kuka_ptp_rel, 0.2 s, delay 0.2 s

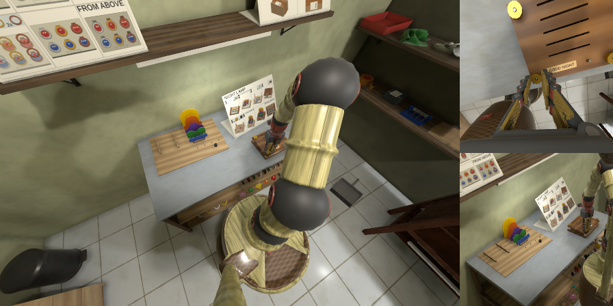R joints 42 3 39 105 1 33 151, 371 -301 85, 1 1 -100, -24 -97 -1, 23. Torso joints 196. Base. Camera 36 156 873, 47 -26 -85, -49 -87 0

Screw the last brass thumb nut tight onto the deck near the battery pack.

PTP_REL {A1 -0.01, A2 0.12, A3 -0.06, A4 -0.12, A5 -0.01, A6 0.25, A7 0.41}
GRIP(33.6)
